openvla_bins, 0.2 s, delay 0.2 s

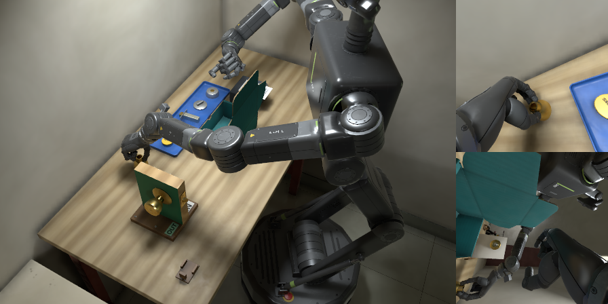R -37 -253 1460, -66 67 -35, 64 24 -73, 29, tips 15 16 107, 16 78 107, 6 43 74, -10 41 66, -22 39 60. L -309 17 1464, 0 68 74, 98 16 -14, 22, tips 15 -25 124, 24 -61 125, 6 -63 125, -10 -41 66, -21 -39 60. Base. Camera 1939, 0 -68 -74

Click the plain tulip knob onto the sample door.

128 128 128 128 128 128 79 128 128 128 128 128 128 128 128 128 128 128 128 128 128 128 128 126 125 128 128 128 47 128 125 128 128 129 128 128 129 127 128 128 128 128 128 128 128 128 128
